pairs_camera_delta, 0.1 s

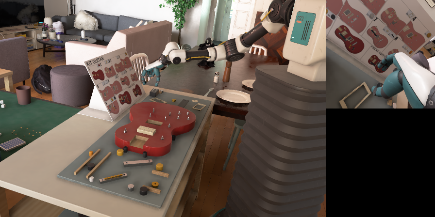R -70 -142 1559, -9 92 39, -96 -19 22, 53, tips 15 13 124, 24 81 125, 6 80 125, -10 41 66, -21 39 60. Base. Camera 604, 9 -91 -40

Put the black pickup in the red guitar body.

position x=-1 y=+1 z=-2 rotation rx=+0.1 ry=+0.0 rz=-0.1 grip=+1 thumb thumb_x=+0 thumb_y=-1 thumb_z=+0 index index_x=+0 index_y=+0 index_z=+0 little little_x=+0 little_y=+0 little_z=+0 | base forward=-4 left=-5 turn_left=+0.0
